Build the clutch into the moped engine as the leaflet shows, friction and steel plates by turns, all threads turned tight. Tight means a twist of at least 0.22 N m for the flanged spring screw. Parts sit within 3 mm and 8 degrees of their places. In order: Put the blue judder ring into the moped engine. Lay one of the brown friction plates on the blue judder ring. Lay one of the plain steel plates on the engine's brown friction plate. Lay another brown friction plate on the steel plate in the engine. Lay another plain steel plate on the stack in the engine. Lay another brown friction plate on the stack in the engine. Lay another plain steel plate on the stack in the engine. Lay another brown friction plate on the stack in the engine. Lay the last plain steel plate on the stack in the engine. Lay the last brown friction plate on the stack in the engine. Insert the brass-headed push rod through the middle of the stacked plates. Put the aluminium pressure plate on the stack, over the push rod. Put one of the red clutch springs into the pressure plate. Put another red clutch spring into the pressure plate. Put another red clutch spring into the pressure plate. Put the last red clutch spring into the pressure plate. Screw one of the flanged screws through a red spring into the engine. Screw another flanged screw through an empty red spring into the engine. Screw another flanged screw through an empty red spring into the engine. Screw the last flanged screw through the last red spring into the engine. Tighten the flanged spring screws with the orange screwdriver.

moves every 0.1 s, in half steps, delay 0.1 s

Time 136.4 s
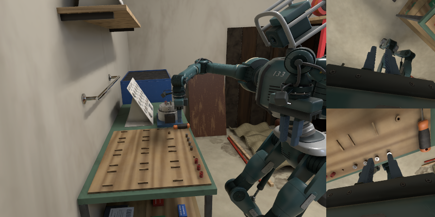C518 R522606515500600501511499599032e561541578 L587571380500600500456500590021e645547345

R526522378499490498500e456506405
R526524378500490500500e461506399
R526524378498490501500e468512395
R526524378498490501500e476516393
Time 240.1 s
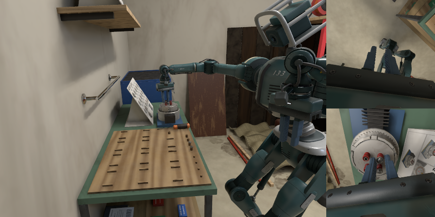C518 R504600595500600500409500458021e579545598 L587571380500600500456500590021e646546345

R500500500500378500500
R500498500498378501500
R501500502498378501500
R501502502498378501500
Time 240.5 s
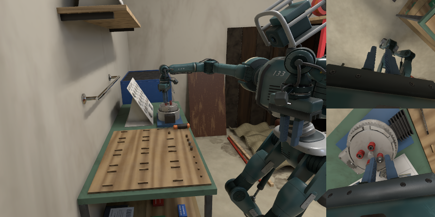C518 R504599594500600500477500403021e579545598 L587571380500600500456500590021e645546345

R500500500500378500500
R500500500500376500500
R499500498498376501500e497496499
R500500500498378501500
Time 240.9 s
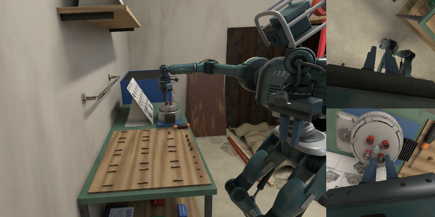C518 R504600595500600500562500421021e579545598 L587571380500600500456500590021e645546345

R500500500498378501500
R500500500500378500500
R500500500500378500500
R500500500498378501500
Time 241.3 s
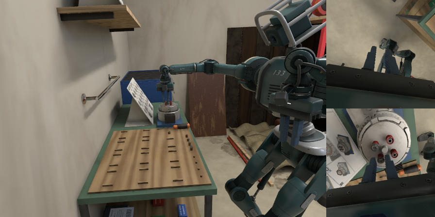C518 R504600595500600500599500511021e579545598 L587571380500600500456500590021e646546345

R500500500498378501500
R500500500500378500500e499496498
R500500500500378500500
R500498500500386500500
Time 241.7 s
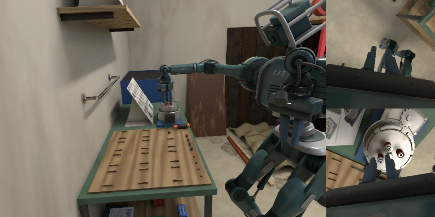C518 R504600595500600500563500578021e579545599 L587571380500600500456500590021e646546345

R500500500500428500500
R500502500500480500490
R500500500500546500500
R500500500500596500500
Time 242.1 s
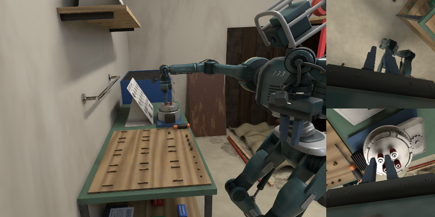C518 R504600595500600500515500599017e579546598 L587571380500600500456500590021e645546345

R500500500500618500500
R500500500500622500493e497494499
R500500500502622499500
R499500498502622499504
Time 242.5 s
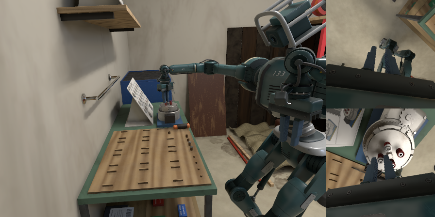C518 R504600595500600500586500550016e579545599 L587571380500600500456500590021e645546345

R499500498500622500500
R499500498500622500500
R497500499500622500500
R497500499500622500500e499492498
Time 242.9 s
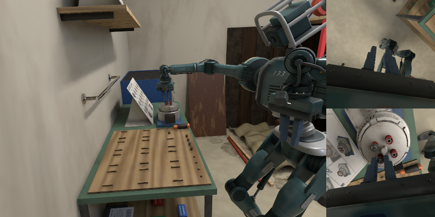C518 R504600595500600500593500464016e579546598 L587571380500600500456500590021e645546345

R497500499500622500500
R497498499500624500500
R497498499503624501500
R497498499503622501500
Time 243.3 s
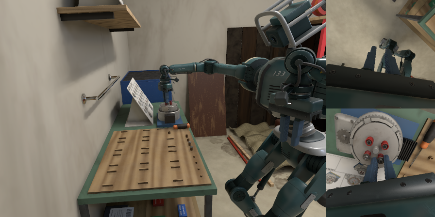C518 R504600595500600500540499408016e579545598 L587571380500600500456500590021e645546345

R497498499501622502500
R496498500501622502500
R496498500500622500500
R496498500502622499500e501496497
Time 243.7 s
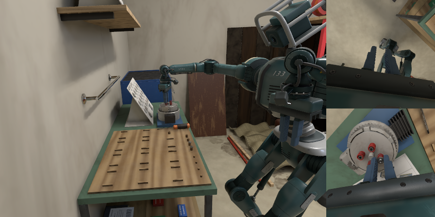C518 R504600594500600500453500412016e579545598 L587571380500600500456500590021e645546345

R497498502503622501500
R497498502503622501500
R498498501501624502500
R498498501503624501500e500494500
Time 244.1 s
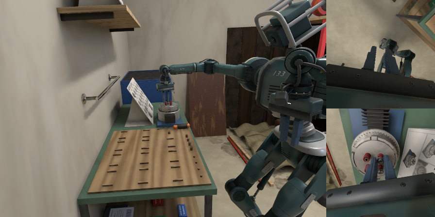C518 R504600594500600500400500492016e579545598 L587571380500600500456500590021e645546345

R498498501502622499500
R498498501500622500500
R498498501500622500500
R498498501500608500510
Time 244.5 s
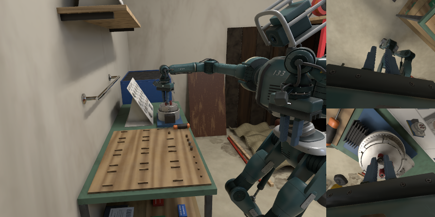C518 R504600594500600500432500574016e579545598 L587571380500600500456500590021e646546345

R498500501500536500505
R500500500500456500500
R500502500500416500500e499496498
R500502500500408500500
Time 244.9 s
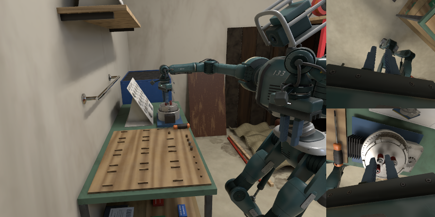C518 R504600594500600500446500584021e579545598 L587571380500600500456500590021e646546345

R500500500500408500500
R500500500500408500500
R501500502498408501500
R501500502498414501500
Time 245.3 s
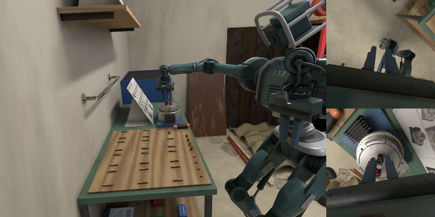C518 R503600594500600500405500532021e579545598 L587571380500600500456500590021e645546345

R500500500500444500500
R500500500500484500490
R500500500500534500500
R498500501501574502500e503490501
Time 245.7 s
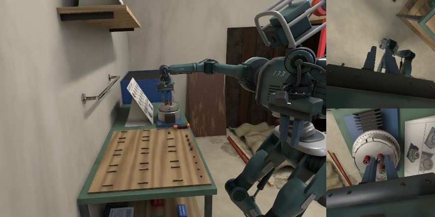C518 R504600595501600500400501491017e579545598 L587571380500600500456500590021e645546345

R498500501503590501500
R498500501502594499500
R497500499500594500493
R497500499500594500500
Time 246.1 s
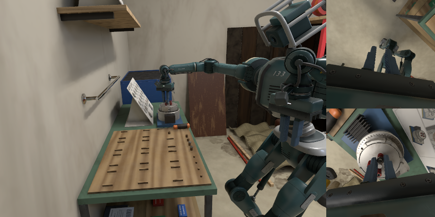C518 R504600595500600500412500548016e579544598 L587571380500600500456500590021e645546345

R498500501501594502500
R498500501501588502500
R498500501500558500500
hold
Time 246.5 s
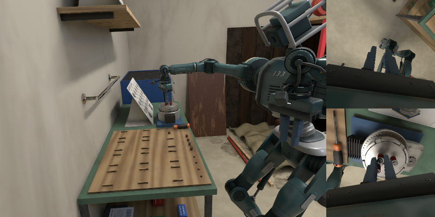C518 R504600594500600500460500592016e579544598 L587571380500600500456500590021e645546345

hold
R500500500500500500504
R500500500500500500510
R500500500500500500506
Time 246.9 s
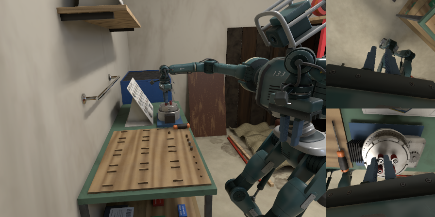C518 R504600594500600500469500595016e579544598 L587571380500600500456500590021e645546345

R502496499500498500500
R504480488500486500500
R508466474500468500510
R513472457500434500500
